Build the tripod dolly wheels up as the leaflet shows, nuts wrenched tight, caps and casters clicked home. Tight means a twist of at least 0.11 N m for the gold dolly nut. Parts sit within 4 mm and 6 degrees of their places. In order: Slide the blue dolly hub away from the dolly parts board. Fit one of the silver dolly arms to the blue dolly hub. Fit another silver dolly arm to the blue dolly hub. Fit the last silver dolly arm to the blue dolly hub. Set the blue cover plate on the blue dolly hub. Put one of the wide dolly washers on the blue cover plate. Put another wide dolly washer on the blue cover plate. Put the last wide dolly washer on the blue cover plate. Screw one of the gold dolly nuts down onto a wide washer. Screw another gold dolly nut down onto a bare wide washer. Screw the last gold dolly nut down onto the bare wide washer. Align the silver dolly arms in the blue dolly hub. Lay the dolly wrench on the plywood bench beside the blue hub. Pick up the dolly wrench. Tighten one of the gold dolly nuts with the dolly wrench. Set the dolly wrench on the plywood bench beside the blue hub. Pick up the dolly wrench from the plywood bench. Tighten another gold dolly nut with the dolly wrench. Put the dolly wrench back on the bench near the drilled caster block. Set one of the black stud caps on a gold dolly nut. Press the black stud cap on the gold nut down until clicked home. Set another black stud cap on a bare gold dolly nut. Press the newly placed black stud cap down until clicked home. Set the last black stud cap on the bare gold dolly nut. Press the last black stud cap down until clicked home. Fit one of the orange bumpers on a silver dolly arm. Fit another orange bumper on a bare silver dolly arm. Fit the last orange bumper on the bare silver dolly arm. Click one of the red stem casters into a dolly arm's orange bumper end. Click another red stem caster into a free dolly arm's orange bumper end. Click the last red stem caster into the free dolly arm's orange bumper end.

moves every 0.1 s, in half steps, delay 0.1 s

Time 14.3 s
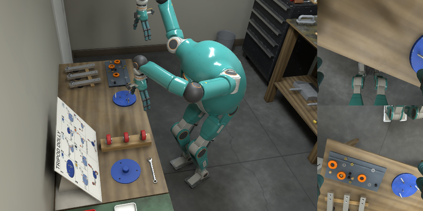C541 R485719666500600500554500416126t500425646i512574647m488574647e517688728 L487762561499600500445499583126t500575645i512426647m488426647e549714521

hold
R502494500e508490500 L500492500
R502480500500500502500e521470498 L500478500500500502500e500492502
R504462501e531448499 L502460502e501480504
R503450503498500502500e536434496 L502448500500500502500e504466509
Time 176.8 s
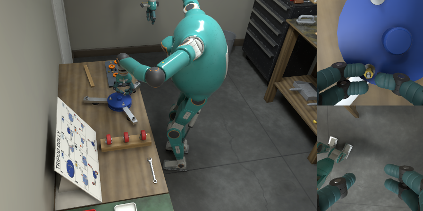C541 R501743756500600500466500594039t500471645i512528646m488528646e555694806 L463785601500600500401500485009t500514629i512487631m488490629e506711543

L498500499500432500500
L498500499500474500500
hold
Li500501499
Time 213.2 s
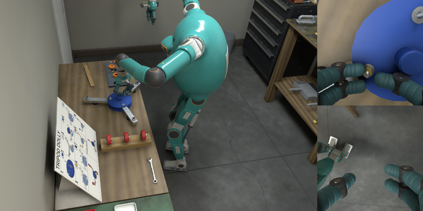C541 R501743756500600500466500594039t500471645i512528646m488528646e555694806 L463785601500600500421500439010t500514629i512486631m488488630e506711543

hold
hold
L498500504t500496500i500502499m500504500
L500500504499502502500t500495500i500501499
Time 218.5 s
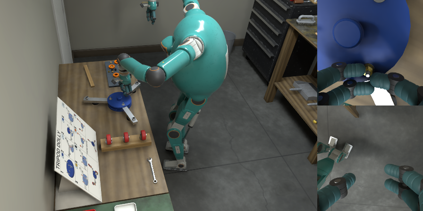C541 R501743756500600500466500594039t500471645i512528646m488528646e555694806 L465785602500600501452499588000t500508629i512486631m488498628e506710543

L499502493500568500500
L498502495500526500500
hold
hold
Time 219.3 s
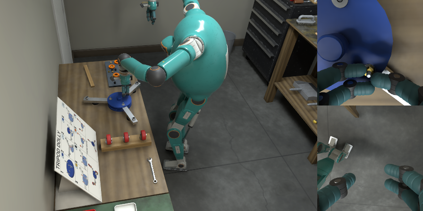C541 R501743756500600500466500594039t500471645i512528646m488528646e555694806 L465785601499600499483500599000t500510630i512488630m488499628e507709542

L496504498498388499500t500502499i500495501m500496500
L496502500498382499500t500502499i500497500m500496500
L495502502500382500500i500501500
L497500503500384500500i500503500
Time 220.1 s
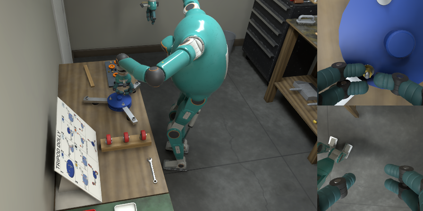C541 R501743756500600500466500594039t500471645i512528646m488528646e555694806 L463785601501600500403501475008t500513629i512486631m488490629e506710543

L496500498500432500500
Li500502499
hold
hold
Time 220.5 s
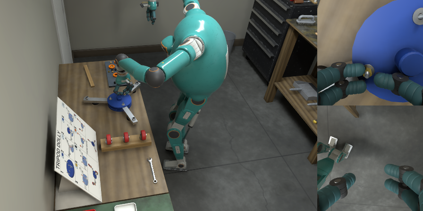C541 R501743756500600500466500594039t500471645i512528646m488528646e555694806 L463785601501600500421501438009t500513629i512486631m488488630e506711543

L498500504t500495501i500501500m500504501
L499500506499504502500
L499500506t500495500m500504500
L500500504500512500500t500496500m500505500
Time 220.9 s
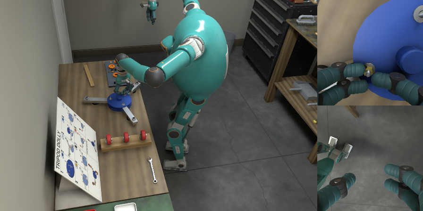C541 R501743756500600500466500594039t500471645i512528646m488528646e555694806 L463785601500600500421500439004t500510630i512486631m488491631e506711543

L503500503502550501500t500499498i500502498m500501499
L505500502502592501500t500497496i500505497m500502498
L506500501500610500500t500495495i500507496m500503497
L505500498500614500500t500494496i500507497m500504498e500492500
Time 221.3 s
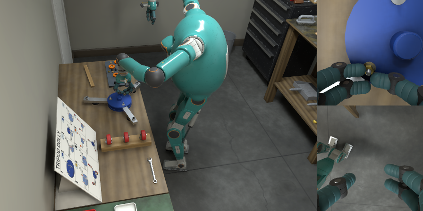C541 R501743756500600500466500594039t500471645i512528646m488528646e555694806 L463785602500600500402500481002t500509629i512487631m488494629e506711543

L505500498502614501500
L506500496502614501500t500493496i500508497
L504500495500614500500
L503500493500614500500m500501500
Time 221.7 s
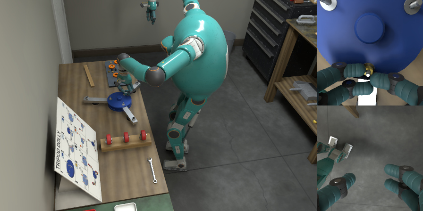C541 R501743756500600500466500594039t500471645i512528646m488528646e555694806 L465785602500600500420500561000t500508629i512486631m488497628e506710543

L501502492500614500500i500509496m500502499
L501502492502608501500e505490498
L499502493502568501500
L498502495499524502500
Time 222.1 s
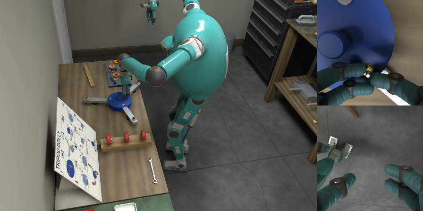C541 R501743756500600500466500594039t500471645i512528646m488528646e555694806 L465785601500600500486500599000t500509630i512487631m488498628e507709543

hold
hold
L496502494500496500500t500494496i500507497
L495502491501486498500t500498499i500502499m500501500
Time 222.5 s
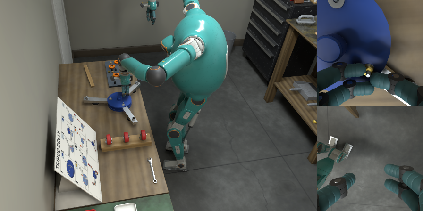C541 R501743756500600500466500594039t500471645i512528646m488528646e555694806 L466785601500600500491500600000t500509630i512487631m488498628e507709543

L494502493498448499500t500501500i500499500m500499500
L493502497498408499500t500502500i500497500m500497500
L494502499498388499500t500503499i500495500m500496500
L496502500500382500500i500497500m500496500
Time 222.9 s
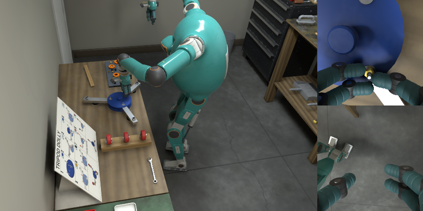C541 R501743756500600500466500594039t500471645i512528646m488528646e555694806 L465785601500600500449500586003t500511630i512486631m488497628e507709543

L495500502500382500500t500502500i500501500
L495500502498384499500t500502500i500503500m500495501e495498502
L495500502498386499500m500495502
L496500500498384499500i500502500m500495502
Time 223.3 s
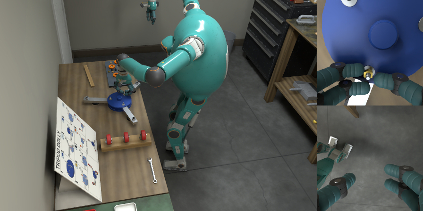C541 R501743756500600500466500594039t500471645i512528646m488528646e555694806 L464785601500600500401500517008t500514629i512486631m488492628e506710543

L495500498500386500500
L495502498500394500500m500498501
L496500498500432500500
L497500501500476500500
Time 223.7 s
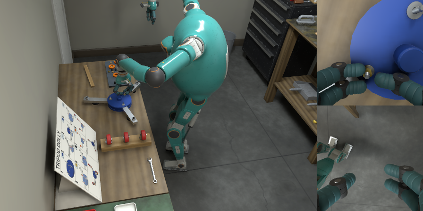C541 R501743756500600500466500594039t500471645i512528646m488528646e555694806 L463785601500600500419500442010t500514629i512486631m488488630e506711543

Li500502499
hold
hold
L498500505t500496500m500504500
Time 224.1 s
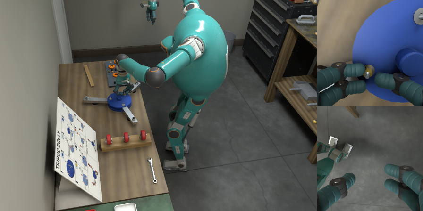C541 R501743756500600500466500594039t500471645i512528646m488528646e555694806 L463785601500600500422500438010t500514629i512486631m488488630e506711543

L499500508499504502500t500495500i500501499
L499500506499506502500m500504500
L501500503500514500500t500496500m500504500
L502500501500550500500t500497500m500504500
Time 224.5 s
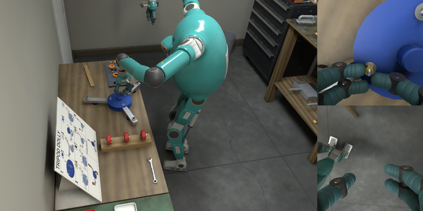C541 R501743756500600500466500594039t500471645i512528646m488528646e555694806 L463785602499600500420499440004t500510629i512487631m488492630e505711543

L504500502500590500500t500500499i500501500m500500499
L506500501500610500500t500499498i500503499m500500499e500492500
L506500501503614499500t500497496i500505497m500502498
L504500500503612499500t500495496i500506497m500504498
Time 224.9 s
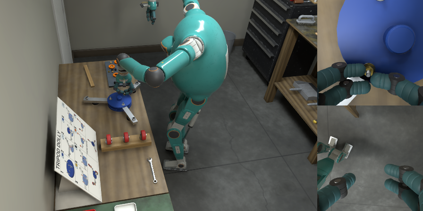C541 R501743756500600500466500594039t500471645i512528646m488528646e555694806 L464785602500600500400500501002t500509629i512487631m488494629e505711543

L505500498502616501500
L504498495499614502500t500494497i500507497m500503499
L502500495500614500500i500508497
L502500495500614500500e503490499
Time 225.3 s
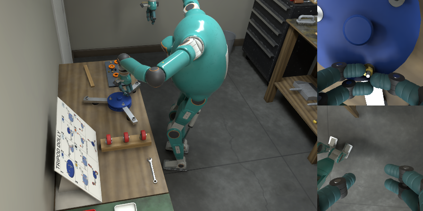C541 R501743756500600500466500594039t500471645i512528646m488528646e555694806 L465785602500600500435500576000t500509629i512486631m488497628e506710543

L501500492502604501500
L499500493500568500500t500493496i500509496
L497500497500526500500m500502500
hold
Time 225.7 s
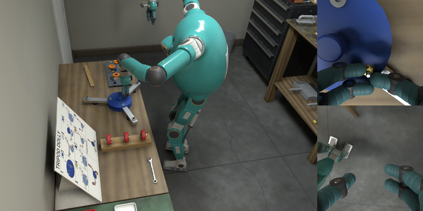C541 R501743756500600500466500594039t500471645i512528646m488528646e555694806 L465785601500600500491500600000t500509629i512487631m488498628e507709543

hold
L496502494499496502500t500495497i500507497m500501499
L497502492499486502500t500498499i500502499m500500499
L496502494497448501500t500501500i500499500m500499500
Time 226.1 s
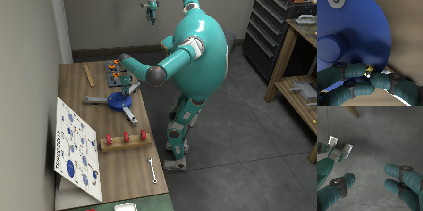C541 R501743756500600500466500594039t500471645i512528646m488528646e555694806 L465785601500600500490500600000t500509629i512487631m488499628e507709542

L495502498498406499500t500502500i500497500m500497500
L494502499498386499500t500503499i500495500m500496500
L495502502500384500500i500498500m500496500
L497500503500384500500i500501500e497500503
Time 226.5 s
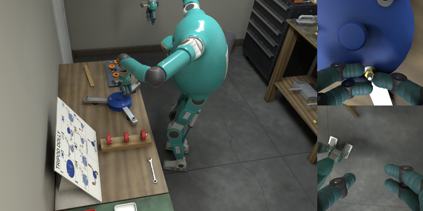C541 R500743756500600500466500594039t500471645i512528646m488528646e555694806 L464785601500600499431500572005t500512629i512484631m488496628e507710543

L497500503500384500500t500501500i500503500m500494501
L495500502498386499500m500494502
L493502501498386499500
L494500499500386500500m500497502
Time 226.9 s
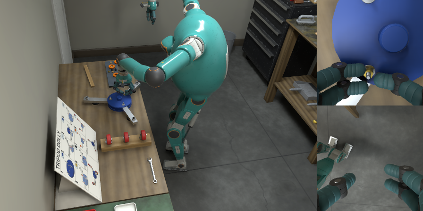C541 R501743756500600500466500594039t500471645i512528646m488528646e555694806 L463785601500600499400500496008t500513629i512487631m488490629e506710543

L495500498500392500500m500498501
L496500498500434500500e499494502
L497500501500474500500
Li500502499
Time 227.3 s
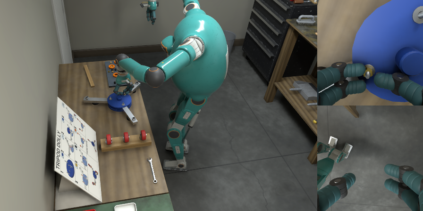C541 R501743756500600500466500594039t500471645i512528646m488528646e555694806 L463785601500600500421500439010t500513629i512486632m488488630e506711543

hold
Lt500496500i500502499m500504500
L500500500t500495500i500501499m500505500
L501500503500502500500m500505500
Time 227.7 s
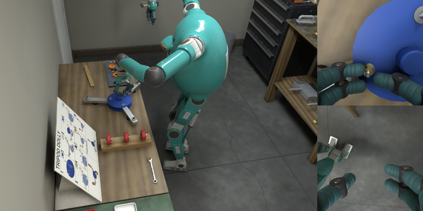C541 R501743756500600500466500594039t500471645i512528646m488528646e555694806 L463785601500600500421500438007t500512629i512486631m488489631e505710543

L501500503500504500500t500496500m500505500
L501500503502514501500t500501500m500501500
L503500503502550501500t500498497i500504498m500502498
L505500502500590500500t500495495i500506497m500503497
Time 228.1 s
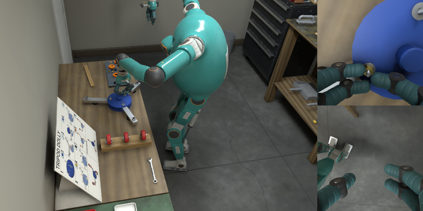C541 R500743756500600500466500594039t500471645i512528646m488528646e555694806 L463785602500600500416500446003t500510630i512486631m488494631e506710543

L506500501500610500500t500493495i500506497m500504497
L507500499500614500500i500507497
L507500499500614500500
L508500497500614500500i500507497
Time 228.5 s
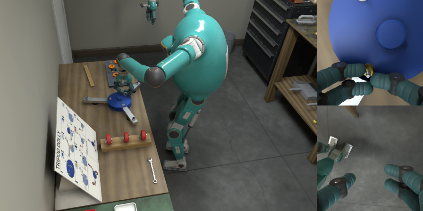C541 R500743756500600500466500594039t500471645i512528646m488528646e555694806 L464785602500600500403500522000t500509628i512487630m488497628e506710543

L506500496500614500500m500501500e503490497
L505500494502614501500t500493496i500507497
L503500493502614501500m500501500
L503500493500606500500
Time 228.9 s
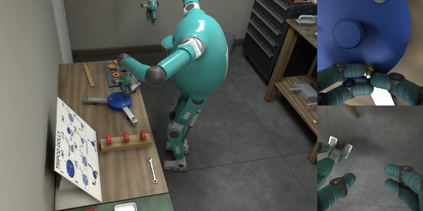C541 R501743756500600500466500594039t500471645i512528646m488528646e555694806 L465785602500600500452500588000t500509629i512487631m488498628e506709543

L501502492500566500500
L501502494500524500500
hold
hold
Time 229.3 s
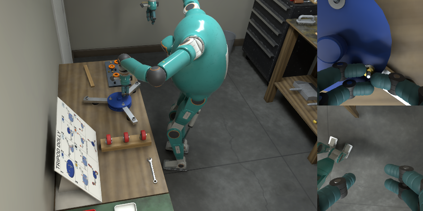C541 R501743756500600500466500594039t500471645i512528646m488528646e555694806 L465785601500600500491500600000t500509629i512487631m488498628e507709542

Lt500494497i500506498
L499502493498488499500t500498499i500502499
L498502495498448499500t500501500i500499500m500499500
L497502497498406499500t500502500i500497500m500497500
L496502498500386500500t500503499i500496500m500496500e497498501
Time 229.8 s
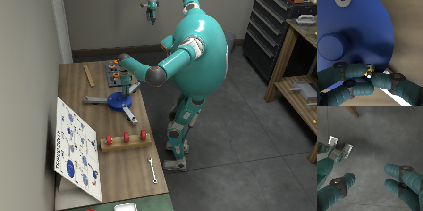C541 R501743756500600500466500594039t500471645i512528646m488528646e555694806 L465785601500600500476500597000t500510629i512488631m488498628e507709542

L496502500500382500500t500502499i500499500
L495500502500384500500i500501500
L495498502498384499500i500502500
L495500502498386499500m500496501
